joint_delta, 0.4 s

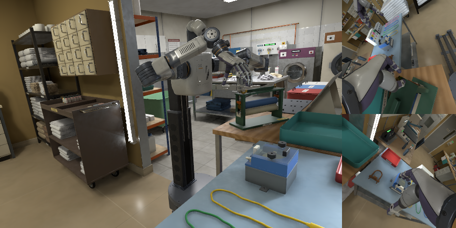R joints 89 72 -64 114 -104 86 -140, 518 -340 325, 0 0 -100, 100 0 0, 96, tips 15 -12 123, 21 106 124, 4 106 125, -13 107 122, -28 104 102. L joints 83 32 -73 126 78 -71 27, 392 -23 238, -1 0 -100, -38 93 0, 11, tips 15 -28 124, 16 -65 125, 6 -43 69, -10 -40 62, -21 -39 57. Torso joints 730. Base. Camera 912 -1178 444, -66 70 -26, 74 67 -8

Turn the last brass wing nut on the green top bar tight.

Rt500500500 L526493513505501473561499t499499500i500499500m500500502r500500502l500500502 B500500500
